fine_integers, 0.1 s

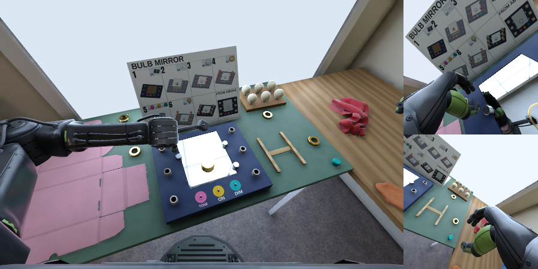R 361 -483 304, -1 1 -100, 98 20 -1, 45, tips 15 17 124, 24 77 125, 7 77 125, -10 40 66, -22 39 60. L 446 102 79, 0 1 -100, -96 -27 0, 31, tips 17 -24 125, 23 -70 125, 6 -70 125, -10 -41 66, -21 -39 59. Base. Head 0 52. Camera 98 -3 578, 62 0 -79, 0 -100 0
36103,-48275,30365,-19792,-24259,-13,4538,1506,1676,12441,2365,7698,12545,668,7729,12529,-997,4009,6571,-2158,3892,5972,44625,10152,7864,-25042,18904,125,3134,1734,-2361,12490,2349,-6959,12530,647,-7031,12521,-955,-4058,6617,-2136,-3883,5940,0,0,0,-3,9015

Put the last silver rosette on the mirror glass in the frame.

36047,-48241,30406,-19799,-24265,-16,4509,1489,1664,12438,2362,7704,12542,665,7735,12526,-1002,4008,6582,-2136,3890,5971,44901,14160,9381,-25607,18130,148,3115,1607,-2388,12415,2362,-7032,12531,643,-7090,12525,-959,-4037,6551,-2117,-3884,5943,-18,5,-1,7,9014
